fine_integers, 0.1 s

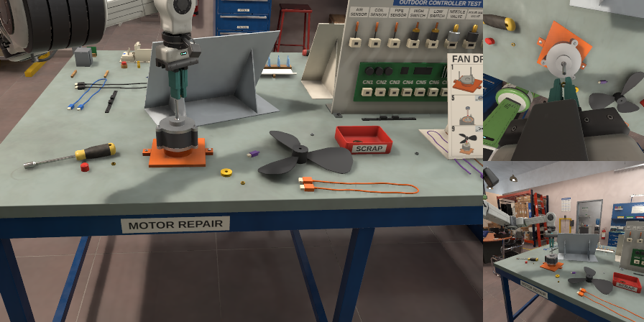R 798 -38 1067, 0 0 -100, 79 -62 0, 9. Base. Camera -211 -298 1479, 86 8 -51, 11 -99 4
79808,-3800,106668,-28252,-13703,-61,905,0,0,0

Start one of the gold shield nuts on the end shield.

79495,-7244,104291,-28281,-13719,-38,0,-11,3,0
